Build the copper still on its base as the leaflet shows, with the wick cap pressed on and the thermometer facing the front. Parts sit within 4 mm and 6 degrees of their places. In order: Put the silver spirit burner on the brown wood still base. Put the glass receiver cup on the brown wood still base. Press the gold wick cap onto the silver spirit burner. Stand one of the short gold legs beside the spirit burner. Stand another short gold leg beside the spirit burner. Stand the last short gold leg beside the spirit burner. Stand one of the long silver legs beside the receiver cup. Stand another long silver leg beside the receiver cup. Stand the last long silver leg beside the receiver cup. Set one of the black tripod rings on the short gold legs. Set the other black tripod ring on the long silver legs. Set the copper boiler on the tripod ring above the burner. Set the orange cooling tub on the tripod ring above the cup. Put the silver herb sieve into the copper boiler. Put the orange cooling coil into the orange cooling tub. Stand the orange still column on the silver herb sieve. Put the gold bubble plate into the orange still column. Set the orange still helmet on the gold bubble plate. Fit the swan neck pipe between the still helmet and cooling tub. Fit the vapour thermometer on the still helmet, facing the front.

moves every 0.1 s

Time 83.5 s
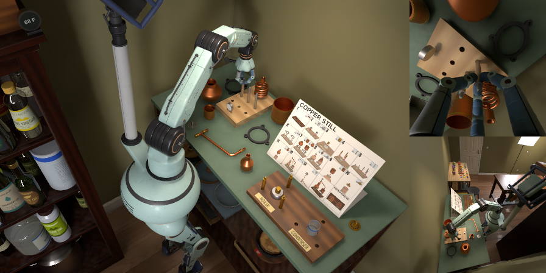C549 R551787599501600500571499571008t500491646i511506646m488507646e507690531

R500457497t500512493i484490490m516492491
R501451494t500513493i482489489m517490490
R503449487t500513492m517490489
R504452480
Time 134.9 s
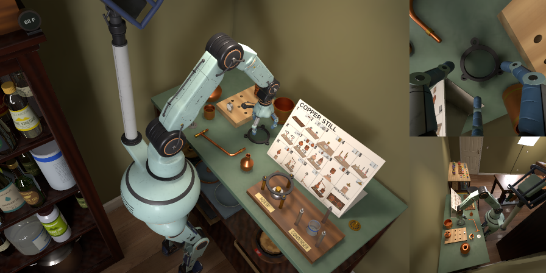C549 R568806537500600500559500581095t500444647i548528647m451528647e519679504

R500525503
R500514500
hold
hold
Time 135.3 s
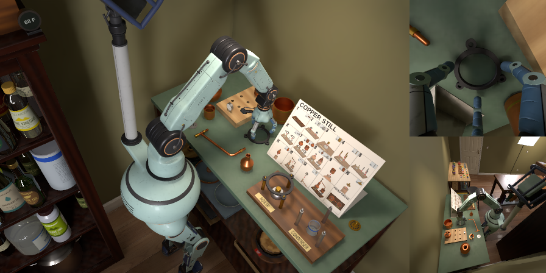C549 R568812537500600500559500580095t500444647i548528647m451528647e522682507

hold
R500509500
R501517500
R501518500
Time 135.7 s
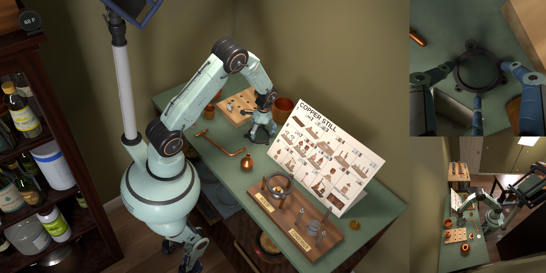C549 R569816537500600500559499580095t500444647i548528647m451528647e524685508

R500513500
R500507500
Ri500501500m500501500
hold
hold
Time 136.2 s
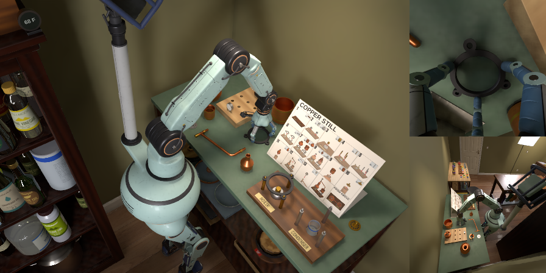C549 R569819537501600501559499580096t500444647i549528646m451528646e525686508

Rt500505500i495498500m505498500
hold
Rm505497500
Ri495497500
hold
Rt500505500i499500500m501500500
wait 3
Rt500505501
hold
Rt500509500i487493500m513492500
Rt500519498i475485497m525485497
Rt500527495i465480492m535479492
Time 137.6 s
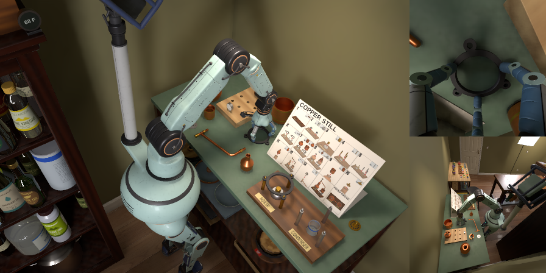C549 R569818537500600501559499580088t500449647i546526646m454526646e525686508

Rt500526495i466481491
Ri466481491
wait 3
R500495500
R500484500
